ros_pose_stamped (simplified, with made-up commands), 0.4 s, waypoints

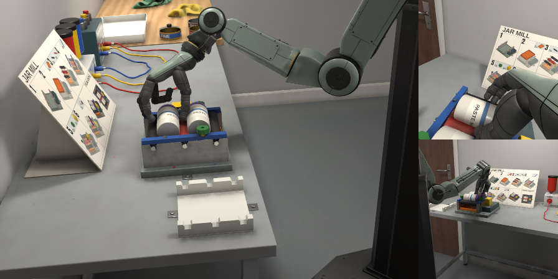R 453 -451 115, 30 26 -92, 74 -67 5, 58, tips 20 17 149, 30 95 150, 8 95 150, -13 49 79. Base. Camera 1210 492 646, -62 -65 -45, -70 71 -5
pose: {position: {x: 0.4530, y: -0.4509, z: 0.1153}, orientation: {x: -0.893, y: -0.402, z: -0.192, w: 0.058}}
gripper: {position: 0.0584}
thumb: {thumb_x: 0.0195, thumb_y: 0.0173, thumb_z: 0.1492}
index: {index_x: 0.0305, index_y: 0.0947, index_z: 0.1499}
middle: {middle_x: 0.0080, middle_y: 0.0949, middle_z: 0.1499}
ring: {ring_x: -0.0134, ring_y: 0.0486, ring_z: 0.0792}
base: {forward: 0.0000, left: 0.0000, turn_left: 0.000}

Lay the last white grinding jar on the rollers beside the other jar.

pose: {position: {x: 0.4470, y: -0.4433, z: 0.1575}, orientation: {x: -0.893, y: -0.403, z: -0.190, w: 0.059}}
gripper: {position: 0.0594}
thumb: {thumb_x: 0.0193, thumb_y: 0.0170, thumb_z: 0.1483}
index: {index_x: 0.0305, index_y: 0.0955, index_z: 0.1499}
middle: {middle_x: 0.0080, middle_y: 0.0946, middle_z: 0.1498}
ring: {ring_x: -0.0134, ring_y: 0.0489, ring_z: 0.0794}
base: {forward: 0.0001, left: 0.0000, turn_left: 0.000}
